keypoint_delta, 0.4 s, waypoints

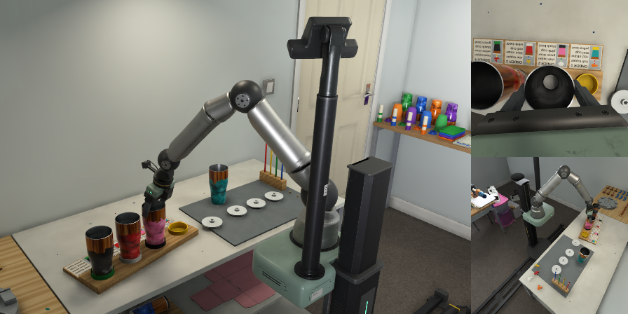R -277 812 1483, -30 94 17, 49 0 87, 85. Base. Camera 986, 1 38 93, 100 -2 0

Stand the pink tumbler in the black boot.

R500503499494500490505500510
